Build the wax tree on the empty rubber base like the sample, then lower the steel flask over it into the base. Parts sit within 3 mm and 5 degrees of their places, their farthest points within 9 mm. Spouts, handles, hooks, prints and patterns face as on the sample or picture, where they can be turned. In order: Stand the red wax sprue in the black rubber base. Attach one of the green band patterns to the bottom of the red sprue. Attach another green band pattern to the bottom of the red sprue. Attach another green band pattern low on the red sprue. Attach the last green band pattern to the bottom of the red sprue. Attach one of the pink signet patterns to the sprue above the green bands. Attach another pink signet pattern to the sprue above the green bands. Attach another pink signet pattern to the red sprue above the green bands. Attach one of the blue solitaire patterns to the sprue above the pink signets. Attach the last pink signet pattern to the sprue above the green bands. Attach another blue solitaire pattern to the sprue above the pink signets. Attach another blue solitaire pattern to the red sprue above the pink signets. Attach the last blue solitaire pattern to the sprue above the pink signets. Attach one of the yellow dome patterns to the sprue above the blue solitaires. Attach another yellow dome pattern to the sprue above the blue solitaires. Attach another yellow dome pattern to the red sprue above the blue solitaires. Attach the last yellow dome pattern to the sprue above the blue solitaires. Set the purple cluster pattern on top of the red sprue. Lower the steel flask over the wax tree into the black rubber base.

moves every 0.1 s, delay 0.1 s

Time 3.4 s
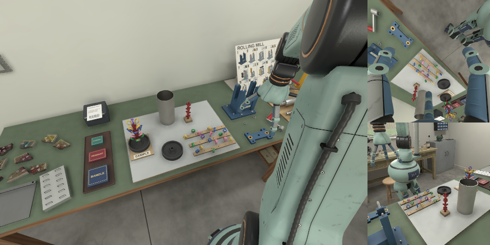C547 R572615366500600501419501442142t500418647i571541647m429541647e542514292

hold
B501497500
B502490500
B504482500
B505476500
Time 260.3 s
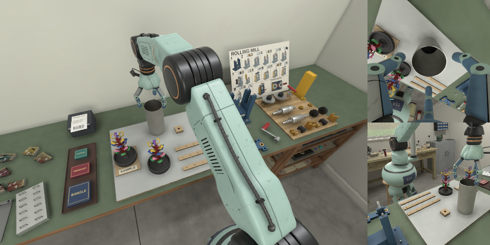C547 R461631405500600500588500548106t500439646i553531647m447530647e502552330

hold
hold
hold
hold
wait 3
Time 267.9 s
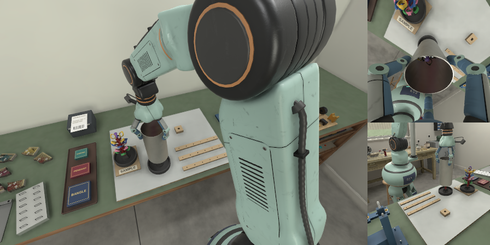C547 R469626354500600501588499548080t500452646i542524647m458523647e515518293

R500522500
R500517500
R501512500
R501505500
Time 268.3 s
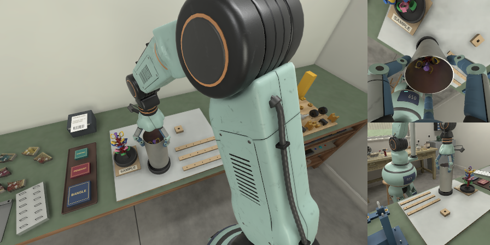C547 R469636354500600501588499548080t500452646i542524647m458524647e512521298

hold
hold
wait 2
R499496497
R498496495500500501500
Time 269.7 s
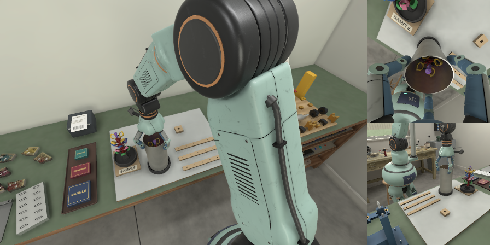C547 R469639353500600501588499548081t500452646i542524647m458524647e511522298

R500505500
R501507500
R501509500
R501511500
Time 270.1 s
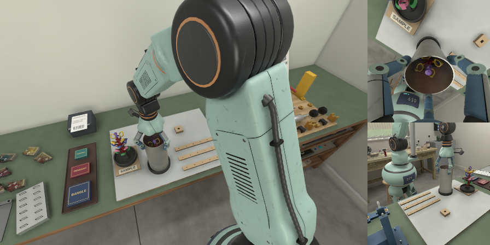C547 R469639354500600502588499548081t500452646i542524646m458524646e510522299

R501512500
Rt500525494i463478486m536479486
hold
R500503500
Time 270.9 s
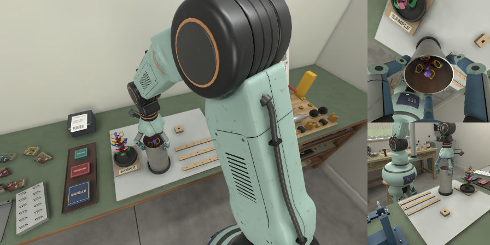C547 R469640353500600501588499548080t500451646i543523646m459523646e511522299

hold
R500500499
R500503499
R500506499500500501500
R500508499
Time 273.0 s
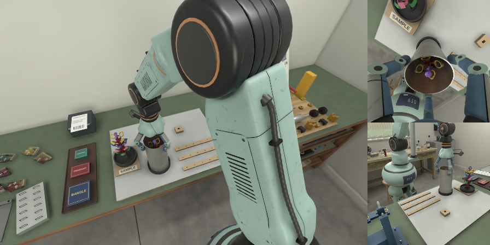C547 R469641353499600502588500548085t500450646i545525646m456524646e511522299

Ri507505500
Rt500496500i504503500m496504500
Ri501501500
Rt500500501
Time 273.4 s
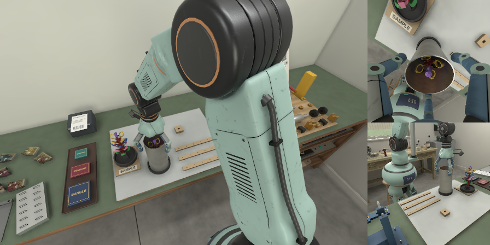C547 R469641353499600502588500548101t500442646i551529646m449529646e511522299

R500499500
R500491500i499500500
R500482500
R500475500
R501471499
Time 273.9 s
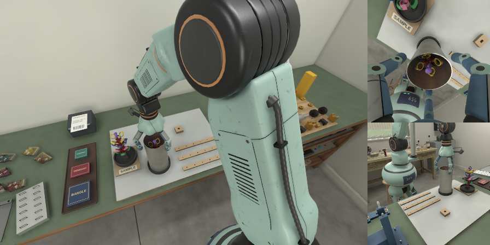C547 R469637353499600502588500548101t500441647i551530646m450529646e512521298

R500468500
R500468500
R500475499
R500482500
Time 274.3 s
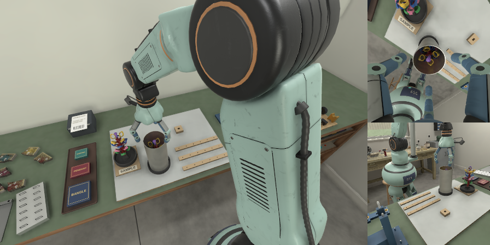C547 R469624353499600502588500548101t500441647i551530646m450529646e516517292

R500491500
hold
hold
hold
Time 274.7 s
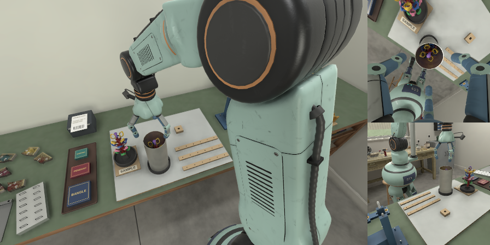C547 R469618353499600502588500548101t500441647i551530646m450529646e517516290

hold
hold
hold
hold
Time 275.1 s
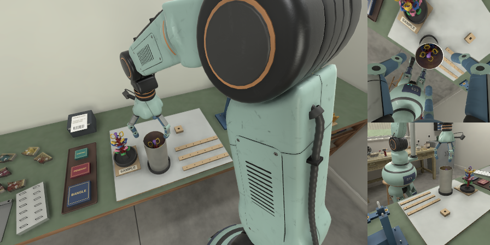C547 R469618353499600502588500548101t500441647i551530646m450529646e517516290

hold
hold
hold
hold
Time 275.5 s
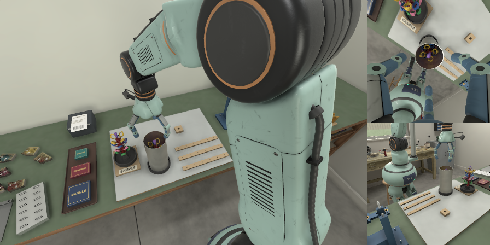C547 R469618353499600502588500548101t500441647i551530646m450529646e517516290

done
